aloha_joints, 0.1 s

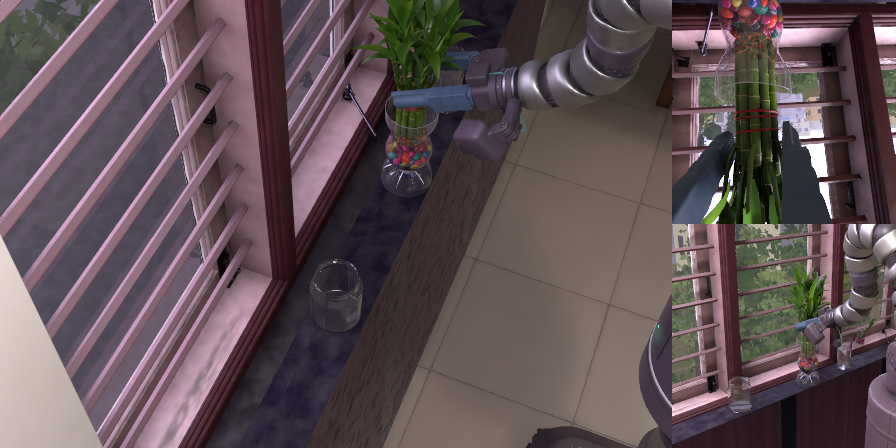R joints 30 13 -11 35 -27 -24 12, 666 -149 249, 91 8 -41, -12 99 -9, 68. Torso joints 396. Camera 314 952 1433, 24 -55 -80, -92 -39 0
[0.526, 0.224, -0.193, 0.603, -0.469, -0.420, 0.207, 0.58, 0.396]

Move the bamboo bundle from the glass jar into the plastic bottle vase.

[0.526, 0.228, -0.197, 0.602, -0.460, -0.423, 0.202, 0.50, 0.396]
